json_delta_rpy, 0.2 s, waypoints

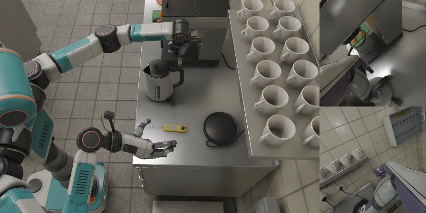R 545 -74 463, 60 65 -45, 74 -67 1, 93, tips 15 -10 122, 21 103 119, 4 105 123, -13 105 119, -28 101 98. L 624 427 224, -4 -38 -93, 3 -93 38, 29, tips 15 -14 122, 15 -80 123, 6 -37 87, -9 -32 78, -18 -33 70. Camera 563 -416 1215, -3 50 -86, 100 2 -2

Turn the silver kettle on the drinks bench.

{"left": {"position": {"x": -1.0, "y": -7.7, "z": -25.7}, "rotation": {"roll": 0.5, "pitch": -0.1, "yaw": 0.5}, "grip": 0.26, "thumb": {"thumb_x": 0.0, "thumb_y": -1.0, "thumb_z": 0.0}, "index": {"index_x": 0.0, "index_y": 5.0, "index_z": 0.0}, "middle": {"middle_x": 0.0, "middle_y": 0.5, "middle_z": -0.7}, "ring": {"ring_x": -0.1, "ring_y": 0.1, "ring_z": -0.5}, "little": {"little_x": -0.1, "little_y": 0.4, "little_z": 1.0}}}
